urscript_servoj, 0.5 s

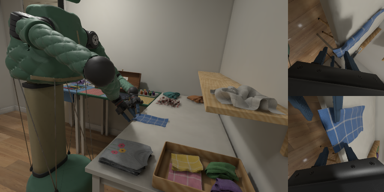R joints 75 14 -123 119 -164 91 39, 562 81 785, 72 1 -69, 69 -7 72, 50. L joints 2 53 -37 124 -128 37 94, 559 176 786, 43 -65 -63, 58 -33 74, 54. Torso joints 755. Base. Camera 931 -849 1213, -29 92 -25, 94 32 8
servoj([1.3037, 0.2430, -2.1522, 2.0741, -2.8646, 1.5930, 0.6733]) # right
rq_move(139) # right
servoj([0.0395, 0.9327, -0.6413, 2.1693, -2.2410, 0.6519, 1.6468]) # left
rq_move(130) # left
set_torso([0.755])
set_base([0.000, 0.000, 0.0000])

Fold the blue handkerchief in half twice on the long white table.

servoj([1.3279, 0.2479, -2.1485, 2.0505, -2.8471, 1.5551, 0.6640]) # right
rq_move(172) # right
servoj([0.0856, 0.9060, -0.6496, 2.1388, -2.2127, 0.6772, 1.6282]) # left
rq_move(172) # left
set_torso([0.754])
set_base([0.000, 0.000, 0.0002])
